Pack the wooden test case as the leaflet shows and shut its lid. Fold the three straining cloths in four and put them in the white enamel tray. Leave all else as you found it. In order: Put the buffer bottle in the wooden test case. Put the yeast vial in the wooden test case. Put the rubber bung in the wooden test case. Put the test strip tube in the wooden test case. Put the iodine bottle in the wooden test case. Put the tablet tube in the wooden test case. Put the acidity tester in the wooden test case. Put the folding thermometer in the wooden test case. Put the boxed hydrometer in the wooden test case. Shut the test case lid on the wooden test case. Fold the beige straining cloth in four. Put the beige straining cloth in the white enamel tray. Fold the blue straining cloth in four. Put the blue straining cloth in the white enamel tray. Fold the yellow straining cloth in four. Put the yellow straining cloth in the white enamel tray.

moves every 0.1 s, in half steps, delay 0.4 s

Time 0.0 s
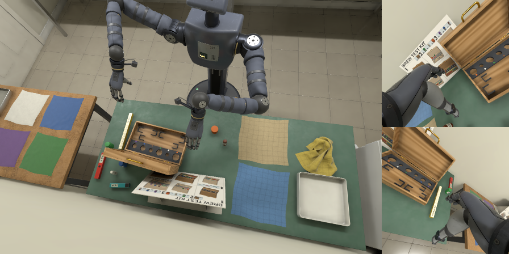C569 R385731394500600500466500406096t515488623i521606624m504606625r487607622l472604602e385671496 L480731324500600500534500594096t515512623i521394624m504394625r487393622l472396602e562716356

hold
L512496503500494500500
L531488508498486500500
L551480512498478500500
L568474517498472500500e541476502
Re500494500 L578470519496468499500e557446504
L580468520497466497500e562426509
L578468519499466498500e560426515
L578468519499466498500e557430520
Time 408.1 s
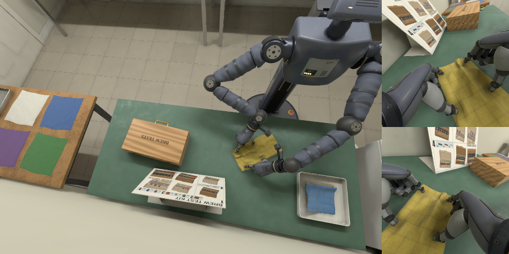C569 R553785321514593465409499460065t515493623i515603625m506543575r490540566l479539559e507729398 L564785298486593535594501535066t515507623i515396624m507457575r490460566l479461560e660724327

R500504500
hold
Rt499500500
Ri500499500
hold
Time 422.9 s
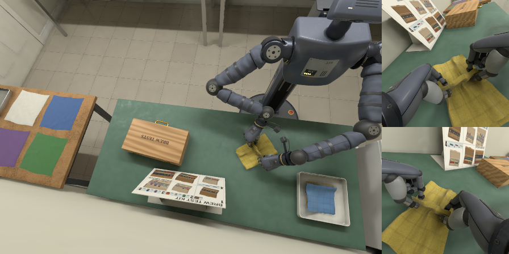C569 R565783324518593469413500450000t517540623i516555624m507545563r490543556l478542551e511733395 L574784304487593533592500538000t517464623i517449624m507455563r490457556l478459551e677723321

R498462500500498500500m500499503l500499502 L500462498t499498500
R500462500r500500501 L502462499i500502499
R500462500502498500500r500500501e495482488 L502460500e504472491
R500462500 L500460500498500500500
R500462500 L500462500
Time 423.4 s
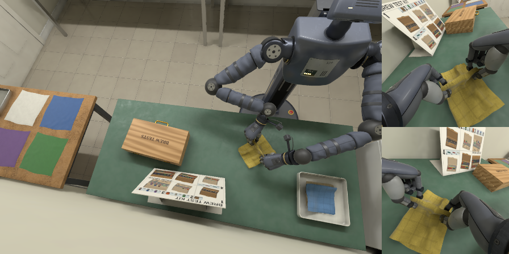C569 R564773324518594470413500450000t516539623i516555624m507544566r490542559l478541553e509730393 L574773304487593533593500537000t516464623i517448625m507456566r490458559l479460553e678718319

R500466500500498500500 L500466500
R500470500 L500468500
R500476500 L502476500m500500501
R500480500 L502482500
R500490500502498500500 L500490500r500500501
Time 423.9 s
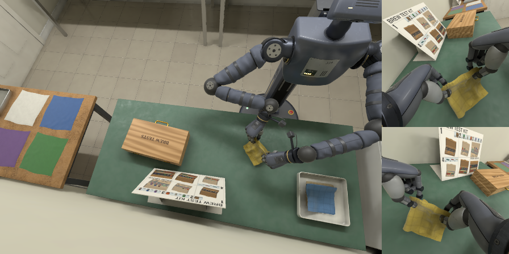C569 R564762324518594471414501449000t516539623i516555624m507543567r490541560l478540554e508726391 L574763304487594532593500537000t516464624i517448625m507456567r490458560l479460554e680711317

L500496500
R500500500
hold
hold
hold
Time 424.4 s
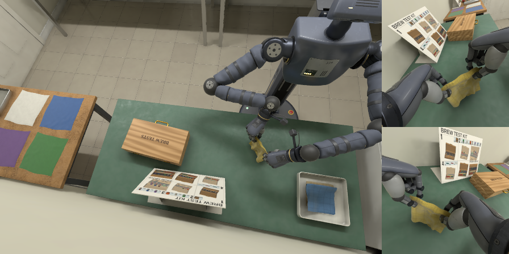C569 R564757324518594472415501448000t516539623i516555624m507543567r490541560l478540554e507724390 L574757304487594532593500537000t516464624i517448625m507456568r490458560l479460554e681708316

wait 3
R508494492498496501500 L512496495498496500500
R519488482498490501500 L524490487498490500500
R528482472498484501500 L535482482500486502500
R533478465497480503500 L545480478500482502500
R538478462497478503500e513494462 L547478476498480501500e553476494
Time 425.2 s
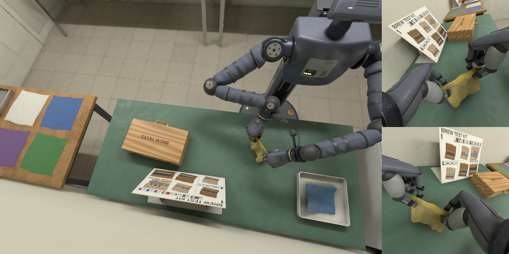C569 R564757324518594472415501448000t516539623i516555624m507543567r490541560l478540554e507724390 L574757304487594532593500537000t516464624i517448625m507456568r490458560l479460554e681708316

R538478462498478501500 L547478476498480501500e552478498
R536476463498480501500 L547478476500482502500e551480500
R536476463498480501500 L547480476500482502500
R536478463498478501500 L547480476498480501500
R536478462496478501500 L545478476498480501500
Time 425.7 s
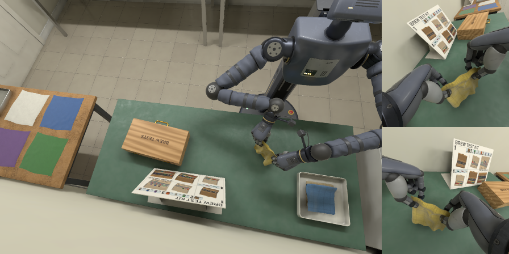C569 R572753316520594473424498435000t516539623i516555624m507544567r490541560l478540554e511724382 L584753299482594528587502550000t515464624i517448625m507456568r490458560l479460554e692704315

R536480463495478503500 L545480478500482502500
R534482461497480503500 L543482476500482502500
R535486459498482501500 L544484472498480501500
R533488457496486501500 L544486470498482501500
R533492459498488501500e524492471 L543490467498486501500
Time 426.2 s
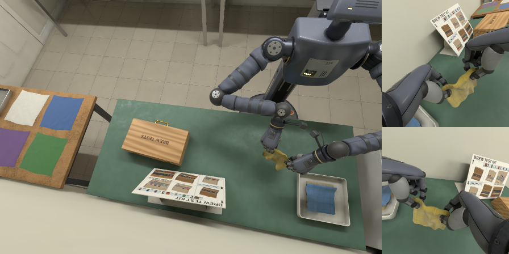C569 R582746306524594475439495421000t516539623i516555624m507543567r490541560l478540554e515723373 L597747292475594523576504565000t515464624i517448625m507456568r490458560l479460554e705699316

R533494457498490500500e524490471 L539492466498488501500
R532496454498490500500 L538494464498490501500
R532498454498490501500 L538498462498490501500
R532496454496490501500 L539498460500490502500
R532498454496490499500 L539498460500490502500
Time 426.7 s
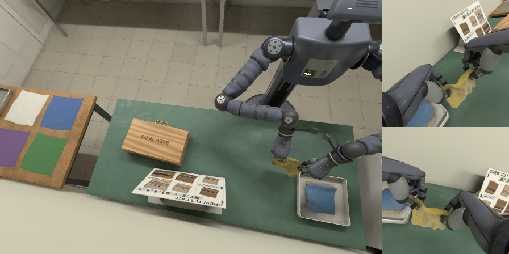C569 R591743294526594477452492412000t516539623i516555624m507544567r490541560l478540554e521721364 L609743284470594516564507577000t515464624i517448625m507456568r490458560l479460554e716698319

R530498454498492500500 L539498460498490500500e515494506
R530498454498492501500 L536498462498490500500e515490506
R532498454498490501500 L537498460498490501500
R532498454498490500500 L537498460498488501500
R532498454496490499500 L537498460498488501500
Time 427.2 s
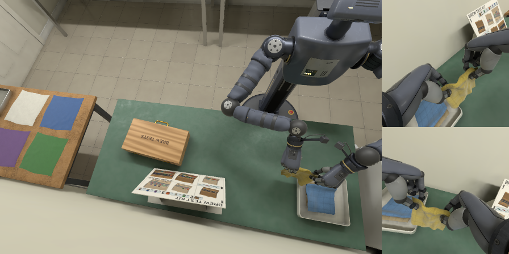C569 R601742282528593478461490408000t516539623i516555624m507544567r490541560l478540554e529720356 L619742273467594512556509583000t515464624i517448625m507456568r490458560l479460554e722698321

R532498454496490501500t500502500i500498500 L536498462498490501500
R532500454498490501500t500503499i500497499m500501499r500500499 L537498460498490501500
R530500454498490500500t500504499i501496499m500501498l500501499e534486478 L537500460498490501500
R528502453498490500500t500506498i501495498m500501498r500501498l500501498e534486479 L535502459498490500500
R526504453498492501500t500507498i501494498m500500497r500501498e536488480 L533504459498490500500
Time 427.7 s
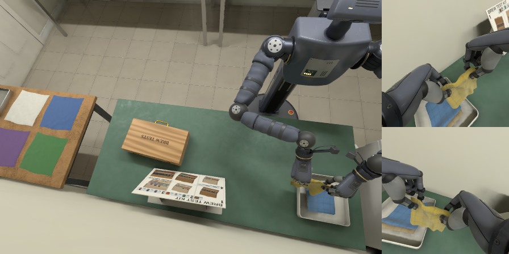C569 R609742268529593479470488405000t516539623i516555624m507544567r490541560l478540554e539719349 L629742261465594507547511588000t515464624i517448625m507456568r490458560l479460554e726697323

R524506452496492501500i501493498r500501498l500501498 L529506458498490501500
R523508450496494499500m500500498r500501498 L527508455496492501500
R523512450498494500500t500507498 L525510455496492501500
R520512451498494501500 L524514454498492500500
R518514451496494501500t500508497i501493497 L522514452498494500500
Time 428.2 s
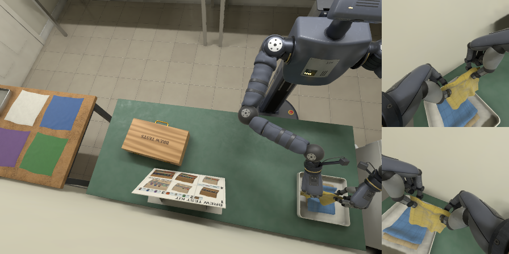C569 R618742255530593480479486403000t516539623i517555624m507545565r490542558l478541553e549716343 L639742250464593502538513591000t515464624i517448625m507456568r490458560l479460554e727698323

R516516450496494499500 L522514454498494501500
R513514454498494500500 L521516458498492501500
R511512462498496500500 L517514463498494500500e478504490
R510508469498498500500 L513508472498496500500e483502494
R505506479498498501500e529482493 L509504482e489502495
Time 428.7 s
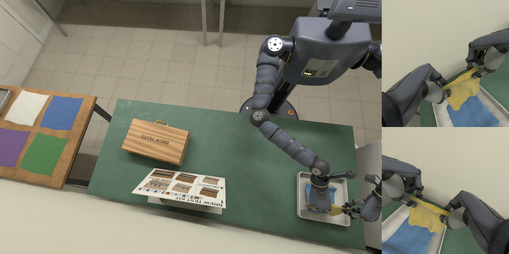C569 R624745241531593480486484402000t516539624i516554625m507545563r490543556l478542551e561714338 L646745236464593497532516594000t515464624i517448624m507456568r490458560l479460554e723700322

R503502488 L504504491498498500500
Rt500505499i501495499
Rt499502500i500498500m500500501r500499501l501499501
Rm500500503r500499502l501499502
Ri500497499m500499503r500499503
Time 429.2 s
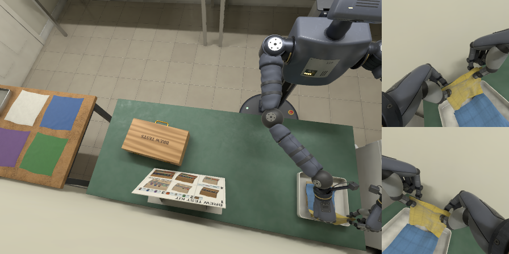C569 R627749231532593480490483402000t516539623i516554624m507545563r490543556l478542551e574710335 L650749227463593494527517595000t515464624i517448624m507456568r490458560l479460554e718702320

Rt500504499m500499503l500499502
hold
hold
hold
hold
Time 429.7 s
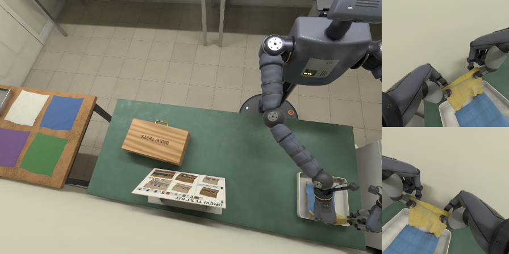C569 R627749231532593480490482402000t515539624i516555625m507544566r490542558l479541553e574710335 L650749227463593493527517595000t515464624i517448624m507456568r490458560l479460554e718702320

hold
R499504504498500500500r500500501 L501502502498500501500
R500508508494500499500 L501508506495500503500
R502512511492500500500 L502512509493500502500
R503514513492498500500 L503514511491500502500
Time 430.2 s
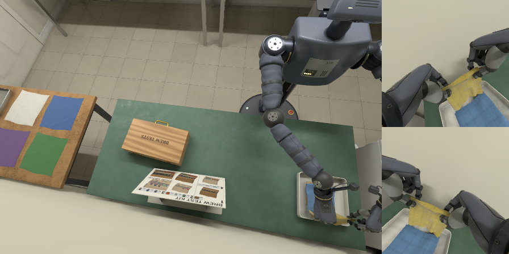C569 R627749231532593480490482402000t516539624i516555625m507544567r490542559l478540554e574710335 L650749227463593493527517595000t515464624i517448624m507456568r490458560l479460554e718702320

R504516517492498500500 L502516515491500504500
R503516519492500500500 L504518517493500504500
R503518519492500500500 L503516519493500502500
R505516522494500501500 L503516521493500502500
R504516524494500501500 L503516523493500502500
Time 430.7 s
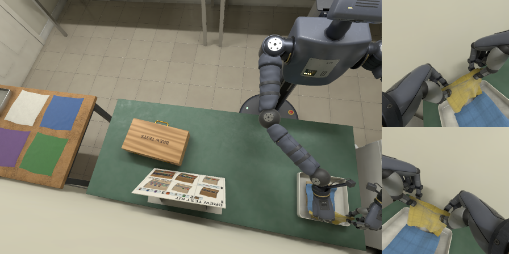C569 R627751233532591475490477403000t516539624i516555625m507544567r490542560l478540554e570714336 L651751228462592488526523594000t515464624i517448624m507456568r490458560l479460554e722704322

R505514522494500501500 L504516524496500501500
R503518521496500501500 L503516523496500501500
R505518522496500501500e485514509 L503516521496500501500
R505518522 L503518521498500501500e516510512
R503516519 L503518519498500501500
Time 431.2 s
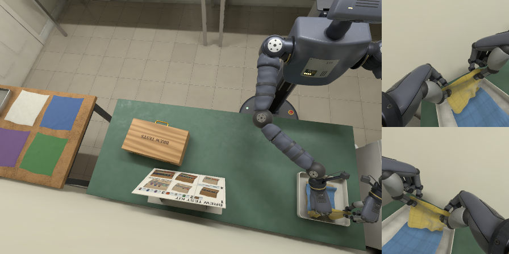C569 R629756238532589469490470405000t516539624i516555625m507544567r490542560l478540554e564720339 L652756233459590482525530592000t515464624i517448624m507456568r490458560l479460554e728707325

R503518519498500500500 L503520519
R503520519 L503520519
R503518519 L503520519498500500500
R503518519498500500500 L503518519
R503518519 L503518519
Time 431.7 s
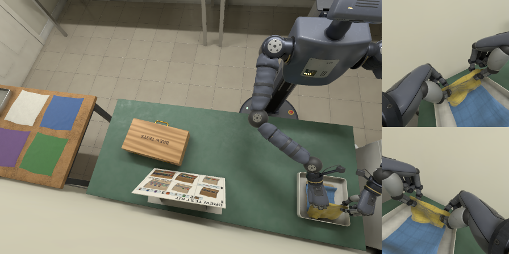C569 R630761244531589466490467406000t516539624i516555625m507544567r490542560l478540554e561725342 L653760239458588479525533591000t515464624i517448624m507456568r490458560l479460554e733711329

R502520519 L503518519498500501500
R503518519498498501500 L503520519
R505518520 L503518519
R505518520 L503518519
R503518519 L503518521498500501500
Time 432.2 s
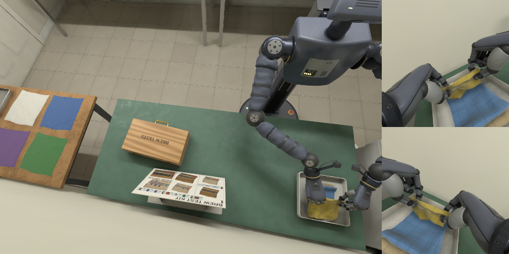C569 R631766249531588464490465407000t516539624i516555625m507544567r490542560l478540554e559730345 L654766244458588478525534590000t515464624i517448624m507456568r490458560l479460554e736716333

R503518521 L503518521
R503518521498500500500 L503516521
R503518519 L503518519
R503516519 L503518519
R502516519e496508509 L503516519498500500500
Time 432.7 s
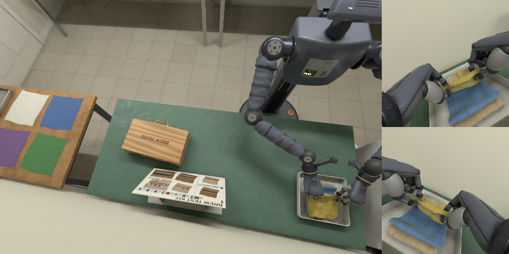C569 R632771255531588463491464407000t516539624i516555625m507544567r490542560l478540554e558735348 L655771250458587476525536590000t515464624i517448624m507456568r490458560l479460554e738722337

R502514517e496506507 L504514517
R503510513498500500500e499508506 L501510513
R502508509 L500508508
hold
hold
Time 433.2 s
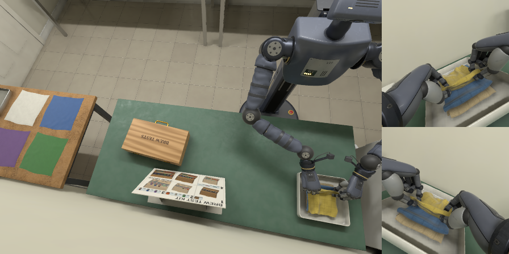C569 R633776260531587463491463407000t516539624i516555625m507544567r490542560l478540554e557739352 L656776255458587476525537590000t515464624i517448624m507456568r490458560l479460554e740726342

hold
R500500502502500500500t500503499m500500501 L500500502
Rt500500499i500500499m500500502r500499501l501500502 L501500502502500500500t500500499i500499500m500500501r500501501l500500502
R501500502504500501500t499494500i499505500m499501503r500500502l501499503 L501498502504500499500t500504500i499493501m500500502r500502503l501502503
R501498504506500499500t499491500i499509500m499501504r499501503l501498503 L501498504504502499500t500506501i499489501m500499504r500502504l501502503
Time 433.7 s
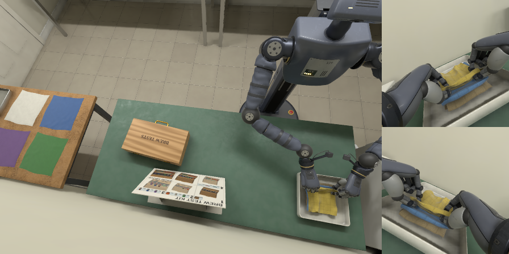C569 R633778262531587462491463408000t516539624i516555625m507544567r490542560l478540554e556740353 L656778257458587475525537589000t515464624i517448624m507456568r490458560l479460554e741728343

R501498504506500499500i499508501r499500503l500499503 L501500504506502499500i499490501m500500502l500501503
R500500502504502499500m500500502 L501498504507500498500i499494500m500500502r500500502
R501500502504500499500m500500501 L501500504505500497500m499500502r500500502
R501500504506500499500m500499501r500499501l500500501 L499500504504500499500t500501500l500499501
R501498504506500499500m500499501 L499498504504500499500m500501501
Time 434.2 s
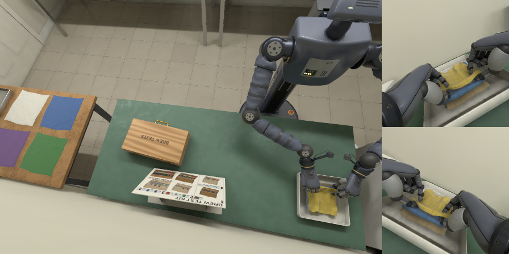C569 R633777263531588465491466406005t515533624i516561625m506545571r490542563l479539557e556739352 L656778258458588478525535590006t515468624i516440625m507455571r490460564l479462557e741726343

R501498502504500501500m500499501r500499501 L501498504507500498500m500501501
R500498502504500501500 Lr500499500
R501500504506500499500 L500500502504500499500
R501500504506500499500 L499500504506500499500
R501498504506500499500 L499498504506500499500
